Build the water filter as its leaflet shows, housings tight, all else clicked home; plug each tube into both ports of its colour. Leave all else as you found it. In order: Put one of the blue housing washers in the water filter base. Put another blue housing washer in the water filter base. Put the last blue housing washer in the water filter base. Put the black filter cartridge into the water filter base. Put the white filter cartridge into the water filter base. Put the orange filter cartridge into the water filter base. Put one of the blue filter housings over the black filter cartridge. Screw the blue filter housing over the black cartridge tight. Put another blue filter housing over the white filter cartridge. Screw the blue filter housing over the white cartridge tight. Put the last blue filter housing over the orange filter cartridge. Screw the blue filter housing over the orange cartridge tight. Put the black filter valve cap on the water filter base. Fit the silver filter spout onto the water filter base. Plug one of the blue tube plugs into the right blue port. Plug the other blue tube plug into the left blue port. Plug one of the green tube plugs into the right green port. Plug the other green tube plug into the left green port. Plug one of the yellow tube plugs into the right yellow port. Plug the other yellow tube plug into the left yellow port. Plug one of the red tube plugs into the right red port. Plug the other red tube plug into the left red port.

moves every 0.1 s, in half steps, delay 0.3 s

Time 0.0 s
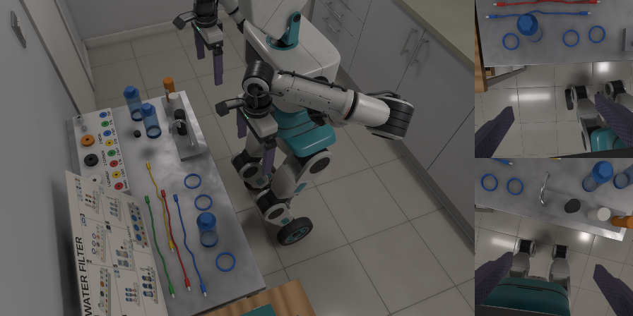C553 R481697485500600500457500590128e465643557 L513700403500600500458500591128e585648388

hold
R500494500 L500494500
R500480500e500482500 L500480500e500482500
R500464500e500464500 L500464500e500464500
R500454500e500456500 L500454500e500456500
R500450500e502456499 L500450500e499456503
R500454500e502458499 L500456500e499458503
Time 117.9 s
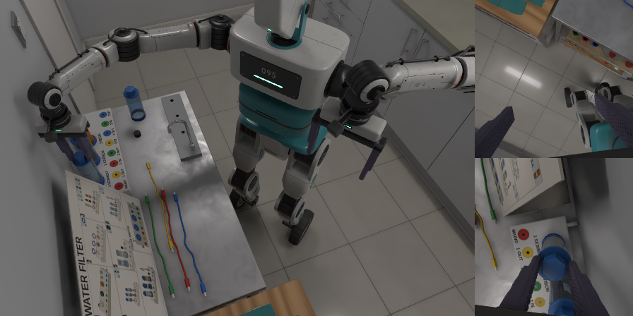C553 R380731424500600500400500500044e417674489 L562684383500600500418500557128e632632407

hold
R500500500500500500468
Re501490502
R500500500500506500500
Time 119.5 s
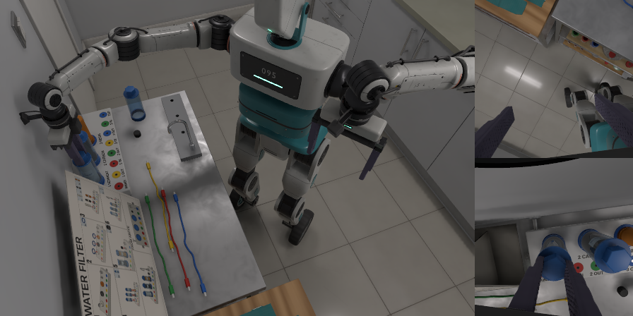C553 R381731424500600500504500600032e418673488 L562684383500600500418500557128e632632407

R498502501500602500500
R498500501500604500500
R499500503500604500500
R499500503500596500500
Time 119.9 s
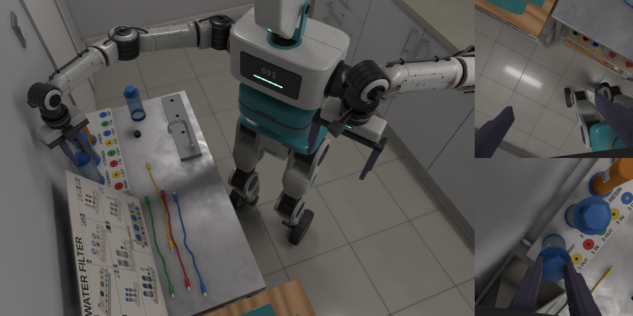C553 R380731424500600500573500568032e418672488 L562684383500600500418500557128e632632407

R499500503500560500500
hold
R499500503500504500500
hold
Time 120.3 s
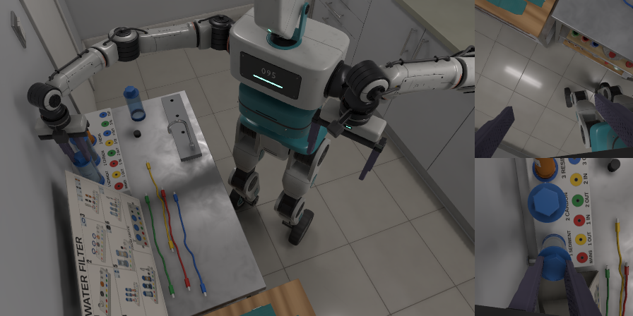C553 R380731424500600500600500503032e418673488 L562684383500600500418500557128e632632407

hold
R499500503500498500512
hold
hold
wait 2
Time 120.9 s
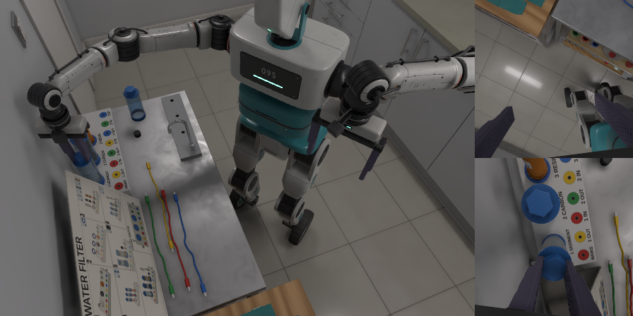C553 R380731424500600500600500499032e418673488 L562684383500600500418500557128e632632407

hold
R502500499500492500500
R500500500500456500500e501494502
R500500500500418500500
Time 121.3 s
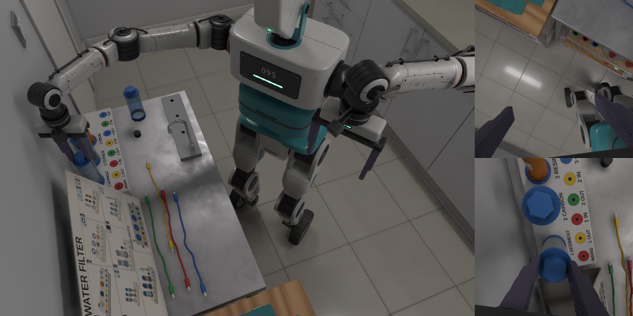C553 R380731424500600500600500499044e418673488 L562684383500600500418500557128e631632407

R500500500500400500500
R500500500500398500500
R500500500500398500500e500498500
R500500500500396500500
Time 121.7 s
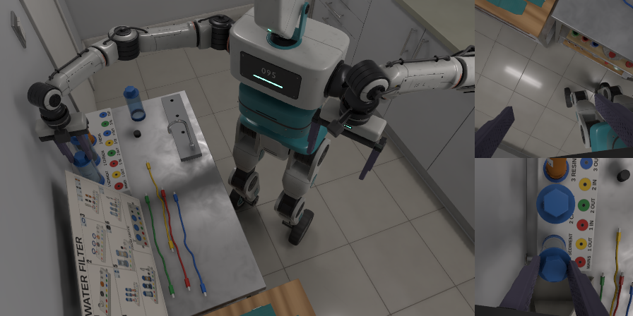C553 R380731424500600500595500531044e418673488 L562684383500600500418500557128e632632407

R500500500500396500500
R500500500500398500500
R500500500500398500500e500498500
R500500500500396500500
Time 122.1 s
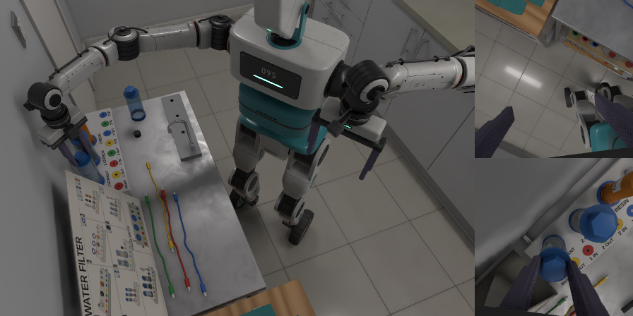C553 R380731424500600500545500589044e418673489 L562684383500600500418500557128e632632407

R500500500500396500500
R500502500500398500500
R500500500501398502500e500496500
R500498500501398502500
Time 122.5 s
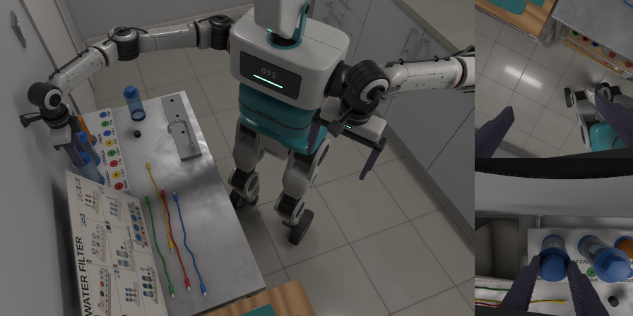C553 R380731424500600500469500595044e418673489 L562684383500600500418500557128e632632407

R500500500500396500500
R500502500500404500500
R500500500500440500500
hold
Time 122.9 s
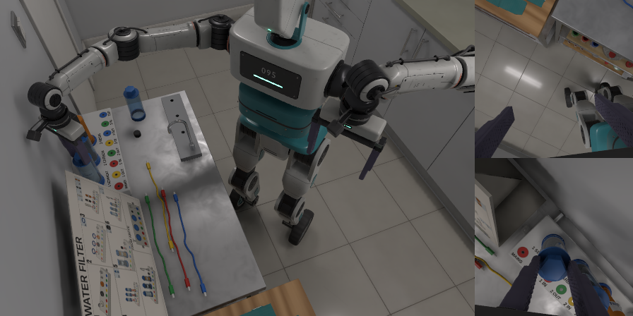C553 R380731424500600500411500546044e417673489 L562684383500600500418500557128e632632407

hold
R500500500500500500460
R499500498500500500460
R500500500500500500460
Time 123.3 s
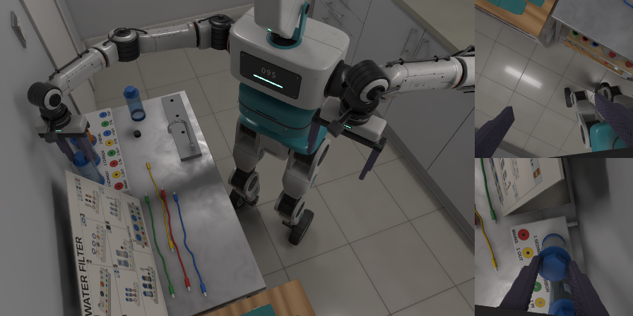C553 R380731424500600500400500501044e417674489 L562684383500600500418500557128e632632407

R500500500
R500500500500502500468
hold
R500500500500506500500
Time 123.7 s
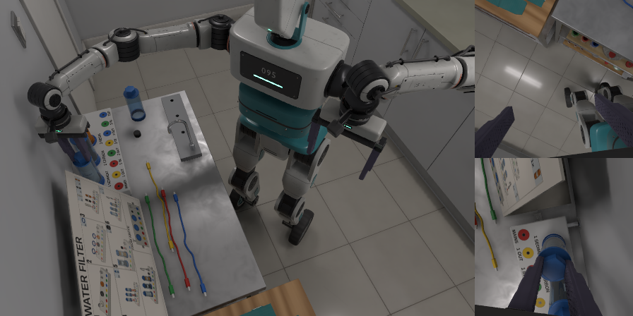C553 R380731424500600500400500500032e417674488 L562684383500600500418500557128e632632407

R500500500500540500500e501494502
R500500500500578500500
R500502500500596500500
R500500500500598500500
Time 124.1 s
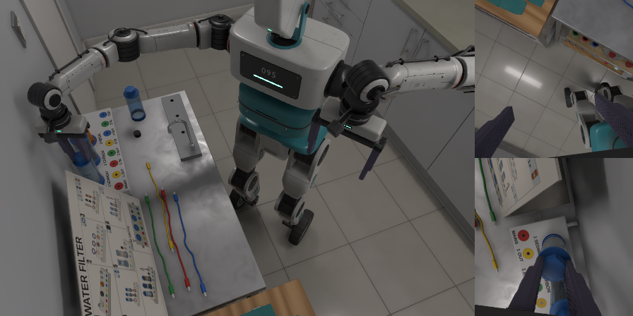C553 R380731424500600500400500507031e417674488 L562684383500600500418500557128e632632407

R498500501500598500500e500496500
R498500501500598500500
R498502501500598500500
R498502501500598500500
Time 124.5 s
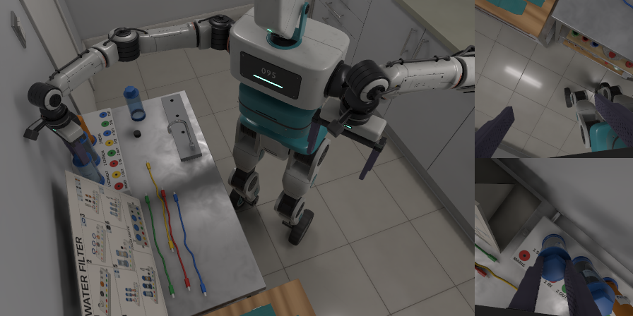C553 R380731424500600500429500570031e418674488 L562684383500600500418500557128e632632407

R498502501500600500500e500496500
R498502501500600500500
R498500501500598500500
R498500501500598500500
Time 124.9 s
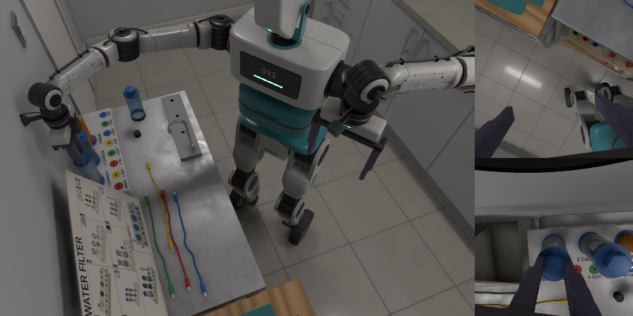C553 R380731424500600500496500600031e418674488 L562684383500600500418500557128e632632407

R498500501500598500500
R498500501500594500500e501494502
R498500501500578500500
R498500501500560500500
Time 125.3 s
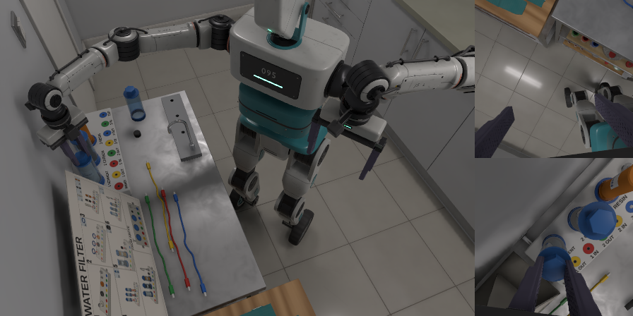C553 R380732424500600500565500576031e418673488 L562684383500600500418500557128e632632407

R498500501500550500500
R500500500500552500500
R500500500500540500500
R500500500498522501500
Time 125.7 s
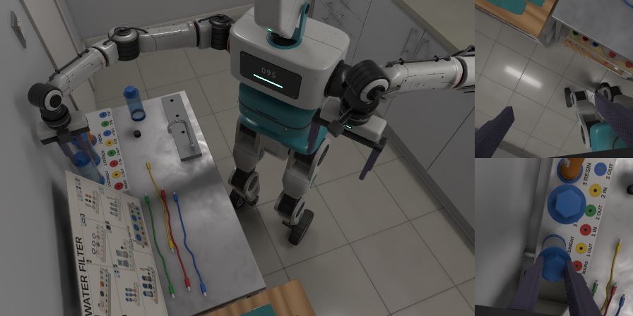C553 R380732424500600500593500536032e418673488 L562684383500600500418500557128e632632407

hold
hold
R500500500500510500512
hold
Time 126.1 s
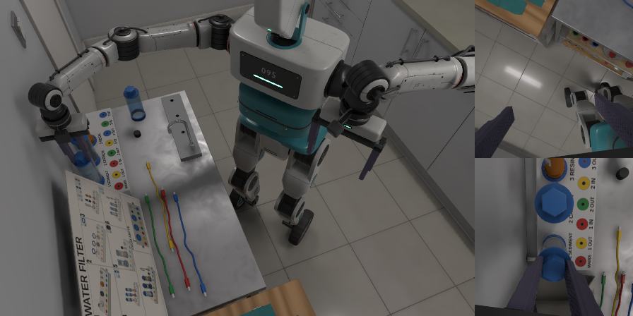C553 R380732424500600500598500520034e417673489 L562684383500600500418500557128e632632407

hold
hold
hold
R500500500500504500500
hold
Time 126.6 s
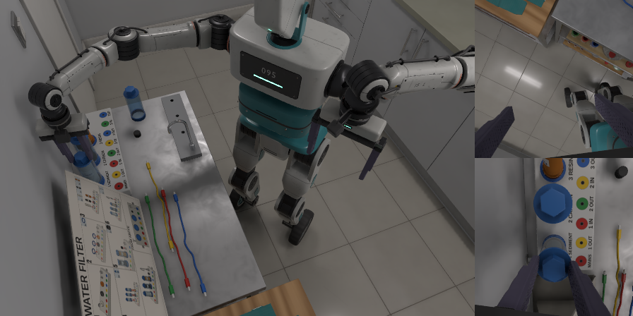C553 R380732424500600500599500517046e417673489 L562684383500600500418500557128e632632407

hold
R500470500500496500506
R501444502500488500500
R505452513500470500500
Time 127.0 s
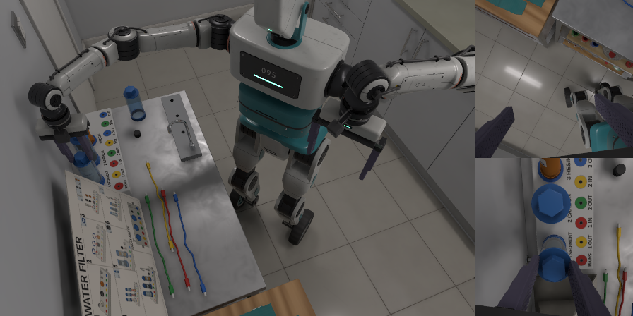C553 R380732424500600500599500515046e417673489 L562684383500600500418500557128e632632407

R507478528500454500500e491486536
R509494539500446500500
R512500544500444500500
R513500546502444499500
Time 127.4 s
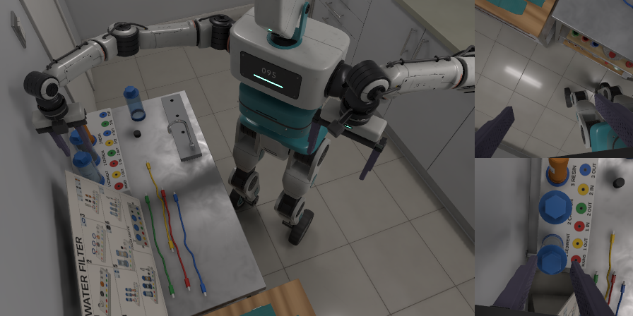C553 R381723426500600500595500531052e418670489 L562684383500600500418500557128e632632407

R514502547502446499500
R514504547499446498500
R512504548499446498500
R514504547502446499500
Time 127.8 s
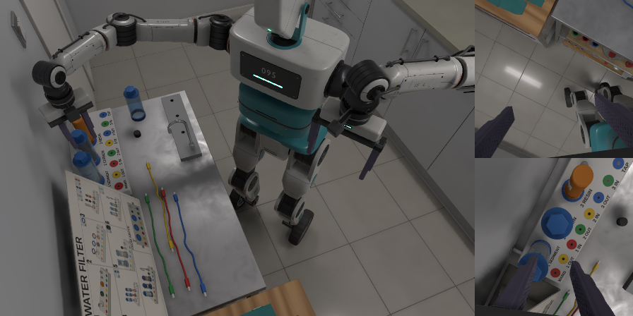C553 R384723436499600500574500567052e415670501 L562684383500600500418500557128e632632407

R514504547502444499500e500500551
R514506547502444499500e501502548
R515506549502446499500
R514506547500446500500
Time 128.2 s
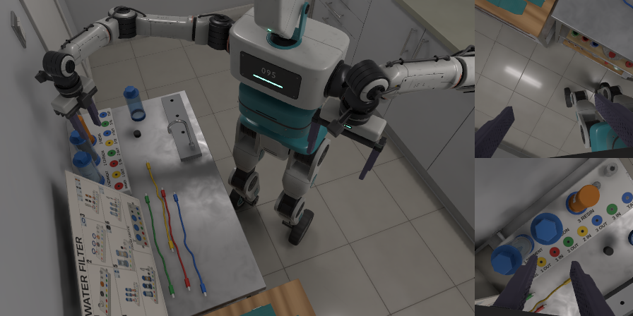C553 R387724446500600500540501592052e413672514 L562684383500600500418500557128e632632407

R512504548500444500500
R513504550502444499500
R515504549502446499500
R514506547502446499500
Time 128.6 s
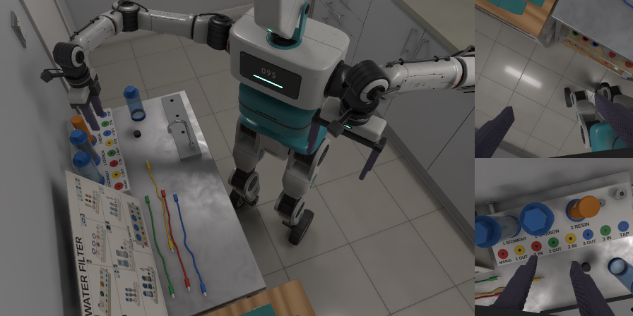C553 R390725457499600499498501600052e413674525 L562684383500600500418500557128e632632407

R512506548502446499500
R512504548502446499500
R514504547499444498500
R514506547499444498500
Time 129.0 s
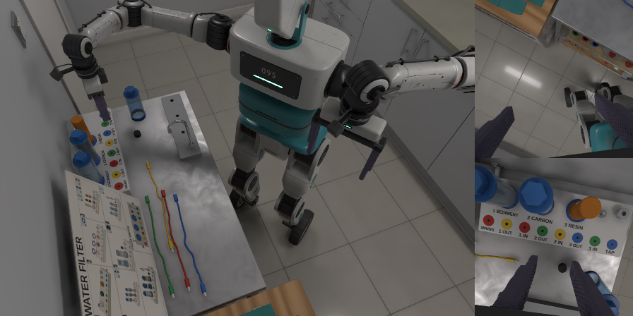C553 R393726468499600500457500590052e415677536 L562684383500600500418500557128e632632407

R515506549502446499500
R515504549502446499500
R512504548500444500500
R512506548500444500500
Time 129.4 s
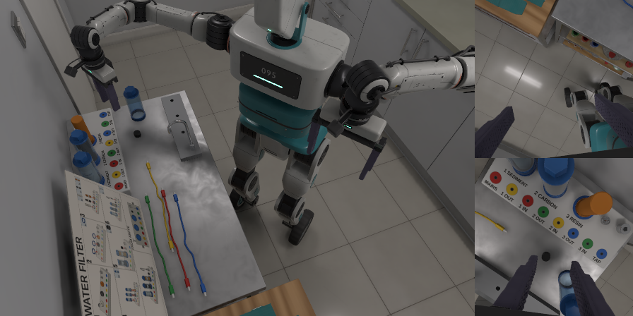C553 R395727479500600499424500565052e419679546 L562684383500600500418500557128e632632407

R515506549500446500500
R515504549502446499500
R514504547502444499500
R514506547500444500500e527520535 Le500500500
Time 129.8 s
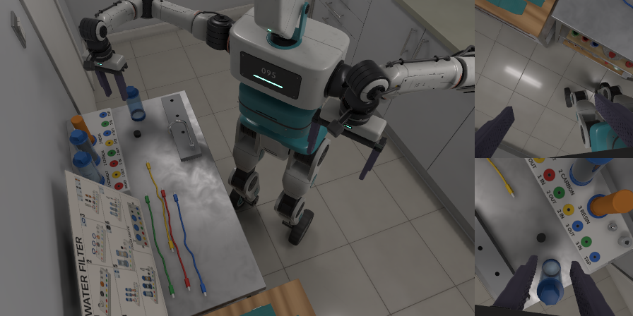C553 R398728489500600499404500528052e424682556 L562684383500600500418500557128e632632407

R512506548500444500500
R512504548500444500500
R513504546500450500500
R507502528500470500500
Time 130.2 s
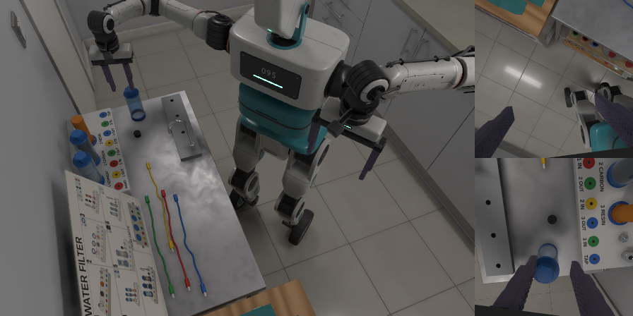C553 R402729500500600499401500486052e430685565 L562684383500600500418500557128e632632407

R503500510502488499500
R500500500
hold
R500504500
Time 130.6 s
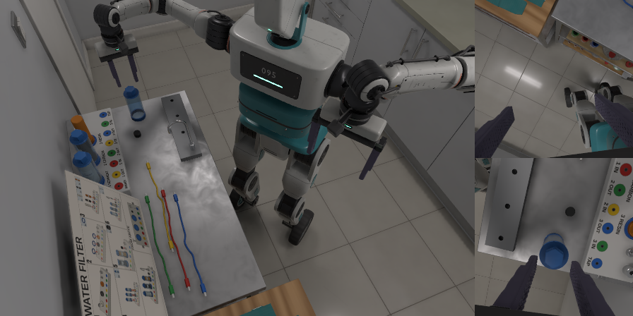C553 R404730508500600499410500457052e436688571 L562684383500600500418500557128e632632407

R500524500501500502500
R499544498501498502500
R501550497500496500500
R501544497
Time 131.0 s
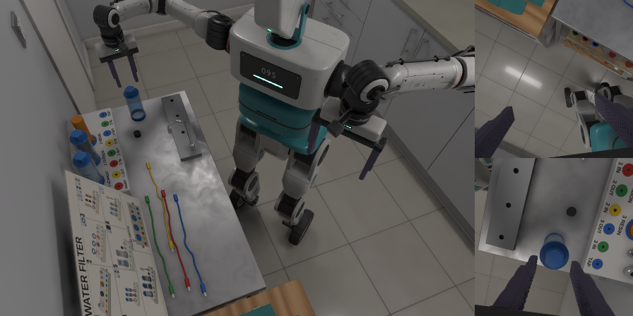C553 R404731508500600500410500457052e436688571 L562684383500600500418500557128e632632407

R500530500
R500516500
hold
hold
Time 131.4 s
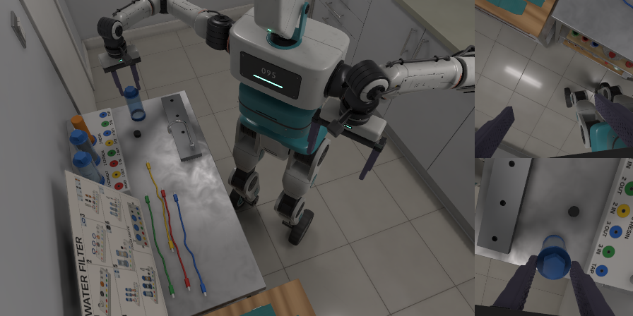C553 R404741507500600501411500455052e437688573 L562684383500600500418500557128e632632407

R500500500500500500460
R500500500500500500460
R500500500500500500460
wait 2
R500500500500500500468
hold
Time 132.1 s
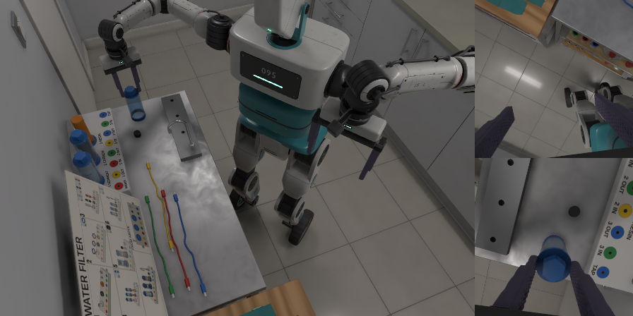C553 R404742507500600500411500455052e438688573 L562684383500600500418500557128e632632407

hold
R494470490
R488440472
R478430448500502500500
R470430429
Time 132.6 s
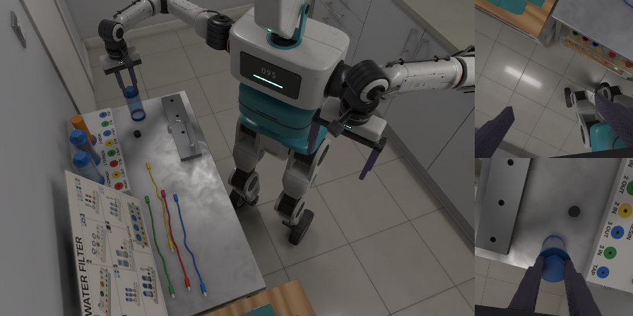C553 R404742507500600500411500455032e438688573 L562684383500600500418500557128e632632407

R467432420
R466434418
R466434418498502501500
R466434418
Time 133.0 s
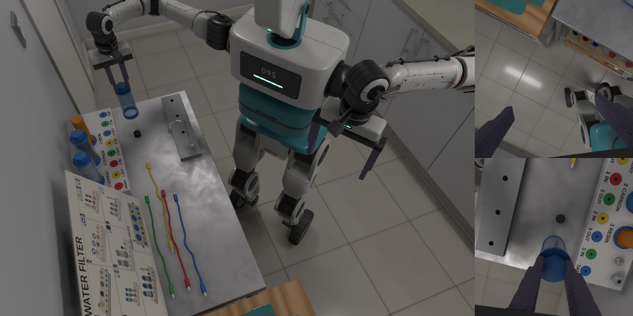C553 R399728497500600500410501456032e428684562 L562684383500600500418500557128e632632407

R466434418499502503500e470454406
R461434418e481444409
R455432424e492438412
R448436435e501436411
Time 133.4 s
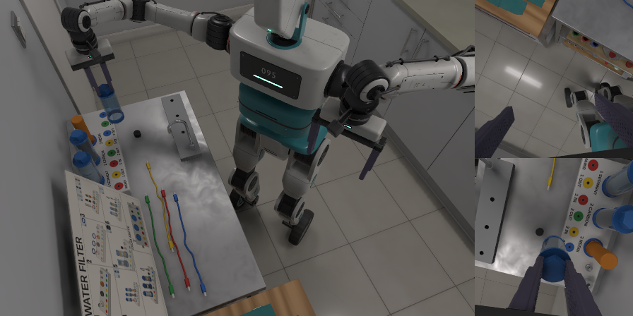C553 R392713479501600500410501457032e417677542 L562684383500600500418500557128e632632407

R431448469499502503500e506448427
R416466503e510460446
R418504534499502503500
R433536548499502503500
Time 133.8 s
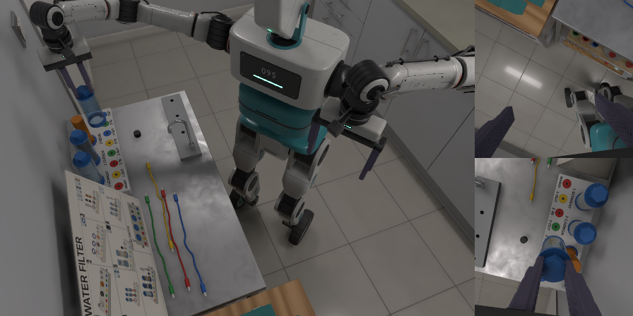C553 R382699462501600500410501457032e415663521 L562684383500600500418500557128e632632407

R460534535
R485512514
hold
hold
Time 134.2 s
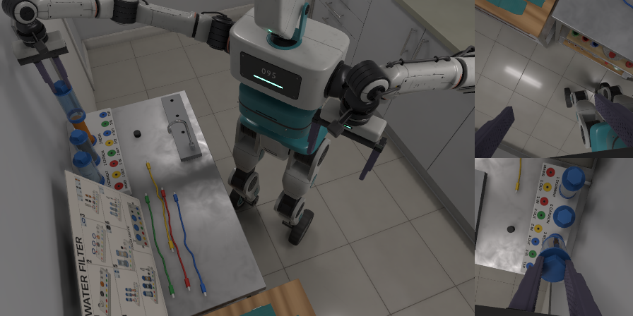C553 R366698467500600500409500459032e416660515 L562684383500600500418500557128e632632407

R500536500500498500500
R500570500500494500500
R498584501500492500500
R500580500499492498500
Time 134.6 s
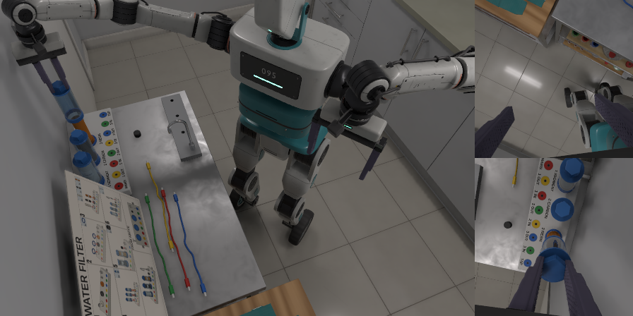C553 R364699468500600500409500459032e415661516 L562684383500600500418500557128e632632407

R503578501499492498500
R501574502500492500500e498522520
R500546500
hold
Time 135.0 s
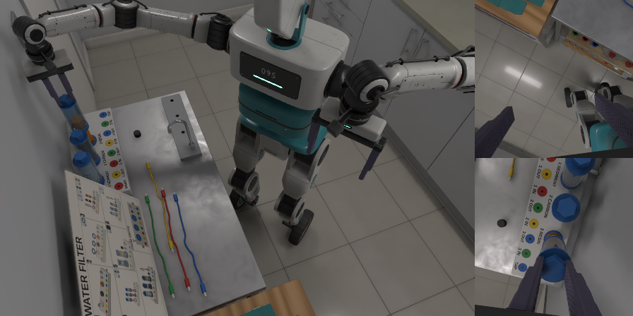C553 R364716468500600500411500454032e414669521 L562684383500600500418500557128e631632407

R502498499
hold
hold
hold
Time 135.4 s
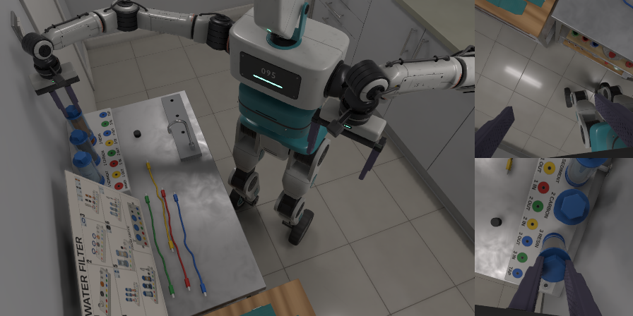C553 R364727468500600500413500451032e413672524 L562684383500600500418500557128e631632407

R500508500
R500518500
R498522501
R498518501500508500500
R500510500500544500500
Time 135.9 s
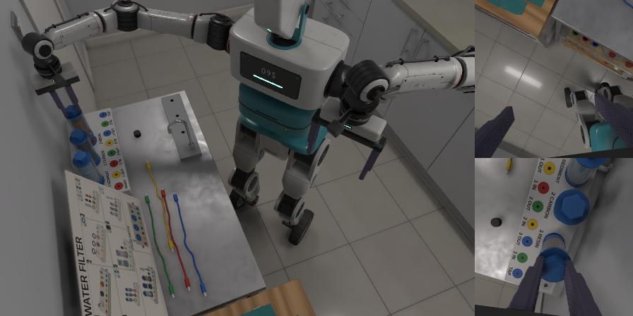C553 R364727468500600500413500451032e413672524 L562684383500600500418500557128e631632407

R500506500500586500500
R498504501500604500500
R498504501500608500500e501496502
R498504501500608500500
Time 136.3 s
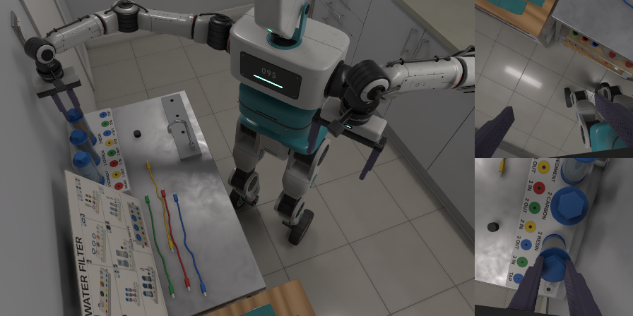C553 R364730468500600500407500464032e413674524 L562684383500600500418500557128e632632407

R498504501500608500500
R499502503500608500500
R501502502500608500500e499498503
R500502500500608500500
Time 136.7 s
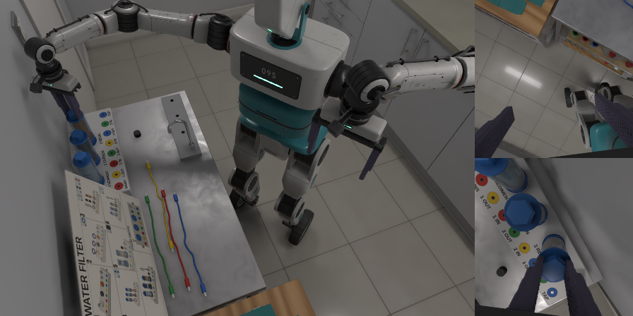C553 R364730468500600500409500541032e413673524 L562684383500600500418500557128e631632407

R500502500500608500500
R500502500500606500500
R500502500500606500500e501496502
R500502500500608500500
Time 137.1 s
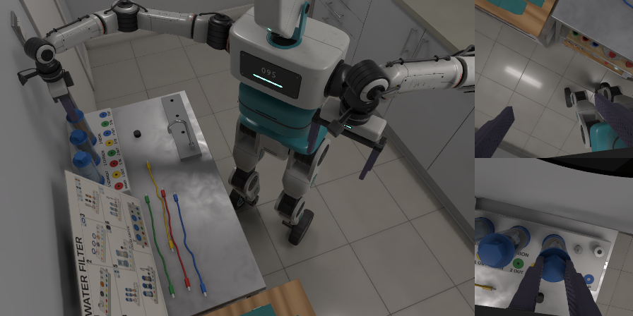C553 R364731468500600500468500595032e413673525 L562684383500600500418500557128e632632407

R500500500500608500500
R500500500500606500500
R500500500500606500500e500496500
R500500500500608500500
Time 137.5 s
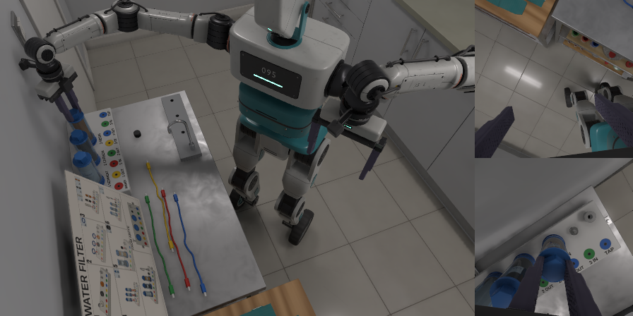C553 R364731469500600500547500588032e413673525 L562684383500600500418500557128e632632407

R499500498500600500500
R499500498500562500500
hold
hold
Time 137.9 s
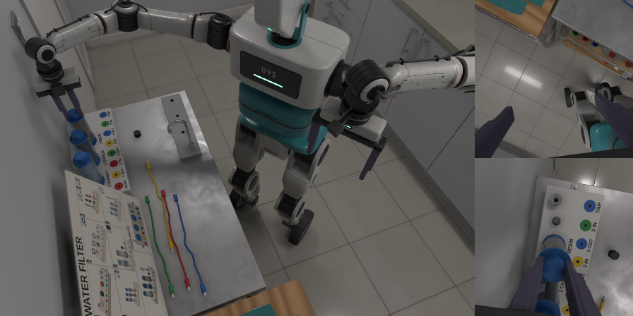C553 R364731469500600500596500526032e413673525 L562684383500600500418500557128e632632407

R499500498500500500500
hold
R499500498500500500512
hold
hold
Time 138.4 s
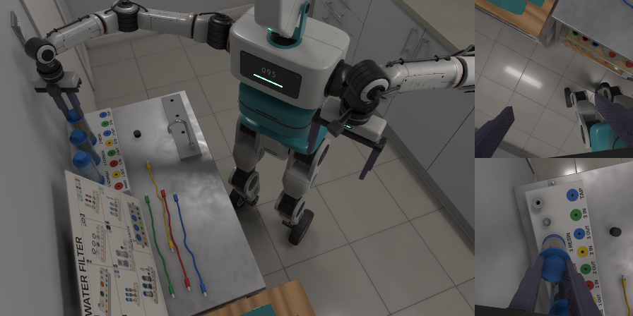C553 R364731469500600500600500499032e413673525 L562684383500600500418500557128e632632407

hold
hold
hold
R500500500500492500500
R500500500500456500500
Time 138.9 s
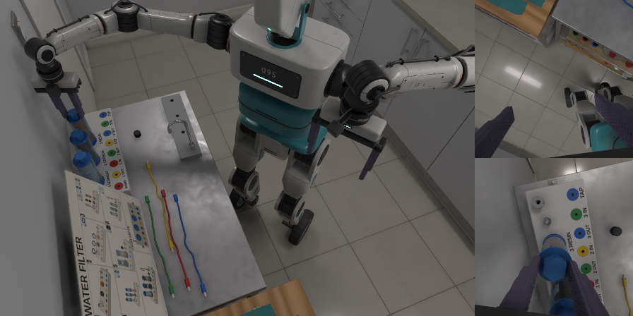C553 R364731468500600500600500499044e413673525 L562684383500600500418500557128e632632407

R501500502500418500500e501494502
R499500503500400500500
R498498501500396500500
R500500500500396500500
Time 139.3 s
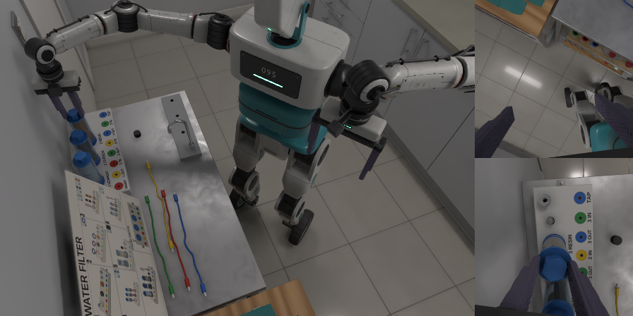C553 R364731468500600500598500522044e413673525 L562684383500600500418500557128e632632407

R500500500500398500500
R500500500500398500500e500498500
R500500500500398500500
R500500500500396500500
